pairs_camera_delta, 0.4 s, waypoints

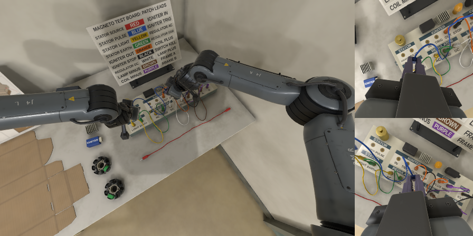R -42 -128 685, -42 5 90, 37 -90 22, 11. L -204 -39 647, -7 -15 99, 98 17 10, 11. Base. Head -3 66. Camera 736, 0 -40 -92

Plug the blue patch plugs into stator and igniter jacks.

R: position x=-51 y=+5 z=+38 rotation rx=+0.1 ry=-10.3 rz=+14.2 grip=-11 | L: position x=-13 y=-16 z=+46 rotation rx=+13.3 ry=+3.2 rz=-10.6 grip=-11 | base forward=+0 left=+0 turn_left=+0.0 | head pan=-0.1 tilt=+0.0
